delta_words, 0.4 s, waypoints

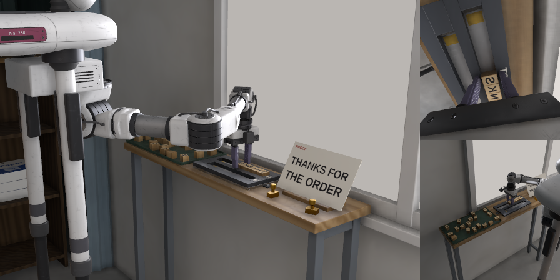R 105 530 1741, 0 100 0, 80 0 60, 42. Base. Camera 564, 0 25 97, 100 0 0

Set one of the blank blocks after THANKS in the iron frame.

R left 2 up 14 away 1 cw 1
